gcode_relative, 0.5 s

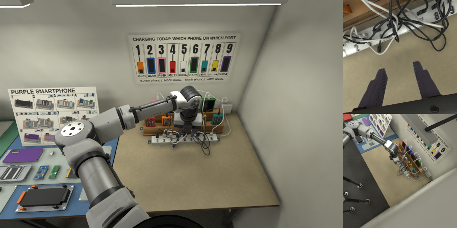R 719 -93 147, 8 -1 -100, -14 -99 0, 44. Base. Head -3 44. Camera 252 -4 725, 72 -3 -69, -5 -100 0

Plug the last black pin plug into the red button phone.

G91 G1 X-11.6 Y49.5 Z-71.6 A1.5 B9.7 C-1.5 S43.0
